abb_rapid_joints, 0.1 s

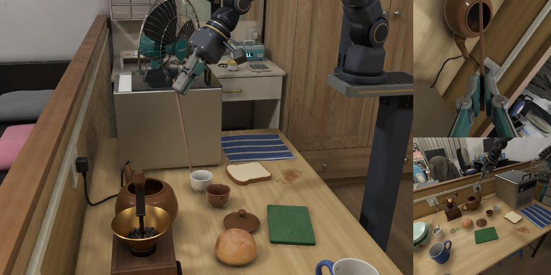R joints -18 32 2 96 -2 13 70, 664 204 311, 59 23 -78, 55 59 59, 5. Camera 761 1134 582, -15 -91 -39, -99 16 0
MoveAbsJ [-18.4,32.1,2.1,95.7,-1.7,13.0,69.6], vmax, fine, tool0;
g_MoveTo 5.4;

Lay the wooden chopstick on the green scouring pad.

MoveAbsJ [-5.5,31.4,15.6,105.3,8.3,9.2,69.2], vmax, fine, tool0;
g_MoveTo 0.0;
